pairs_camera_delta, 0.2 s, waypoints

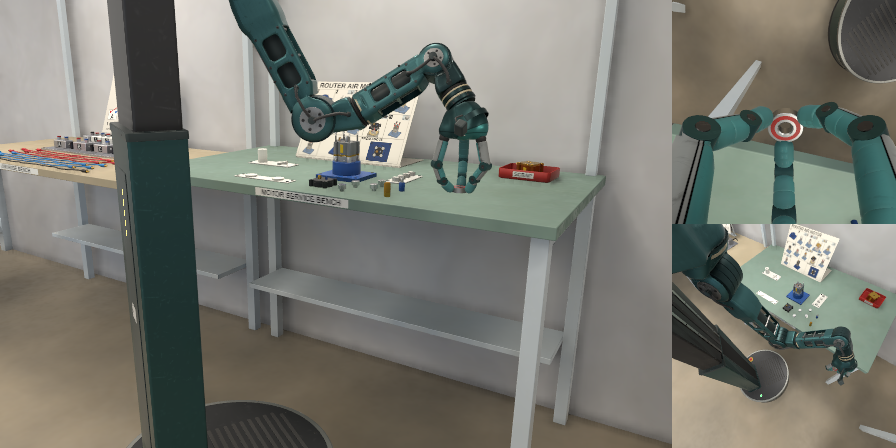R 247 -79 1134, 0 97 26, -70 -19 69, 27, tips 0 -20 152, 19 11 152, -20 11 153. Base. Camera 1166, 0 -96 -26

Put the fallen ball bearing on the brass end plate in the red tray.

position x=+11 y=-22 z=+53 rotation rx=+0.2 ry=-5.4 rz=-1.0 grip=-15 thumb thumb_x=+1 thumb_y=+8 thumb_z=-4 index index_x=-12 index_y=-7 index_z=-6 middle middle_x=+11 middle_y=-2 middle_z=-4 | base forward=+0 left=+0 turn_left=+0.0
